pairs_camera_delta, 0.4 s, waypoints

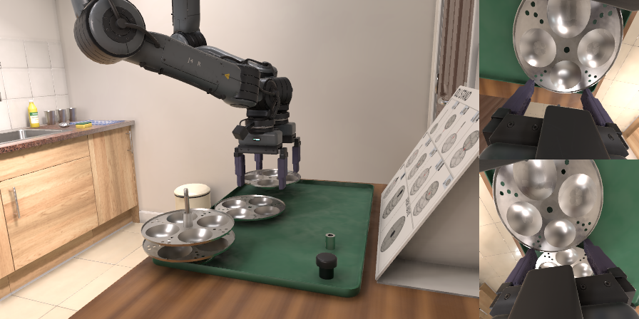R 52 54 911, 3 98 20, 93 5 -37, 94. L 104 21 1047, 4 97 24, -93 -5 36, 94. Base. Camera 308, -4 -97 -22

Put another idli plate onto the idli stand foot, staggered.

R: position x=-30 y=-35 z=-63 rotation rx=+1.0 ry=-0.9 rz=-0.3 | L: position x=-27 y=-30 z=-76 rotation rx=-1.4 ry=-1.0 rz=+0.0 | base forward=+0 left=+0 turn_left=+0.0
